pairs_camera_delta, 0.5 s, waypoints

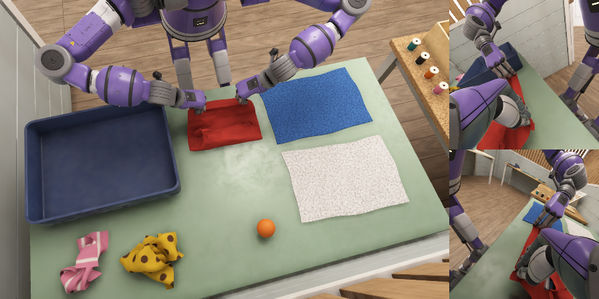R -109 -163 1111, -4 23 97, 97 -22 10, 0, tips 15 35 124, 21 46 124, 4 45 124, -13 47 122. L 74 -203 1127, -4 23 97, 97 -23 10, 0, tips 12 -41 125, 21 -50 125, 3 -49 126, -12 -47 122. Base. Camera 1040, 1 -37 -93

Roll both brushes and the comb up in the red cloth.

R: position x=+10 y=+30 z=-33 rotation rx=+11.5 ry=-2.9 rz=+1.7 thumb thumb_x=+4 thumb_y=+29 thumb_z=-13 index index_x=-3 index_y=-17 index_z=-9 middle middle_x=+1 middle_y=-7 middle_z=-4 ring ring_x=+0 ring_y=+0 ring_z=+0 | L: position x=+10 y=+30 z=-33 rotation rx=+11.5 ry=-2.9 rz=+0.7 thumb thumb_x=+7 thumb_y=-34 thumb_z=-17 index index_x=-1 index_y=+18 index_z=-9 middle middle_x=+2 middle_y=+12 middle_z=-6 ring ring_x=+0 ring_y=+0 ring_z=+0 | base forward=-1 left=+0 turn_left=+0.0
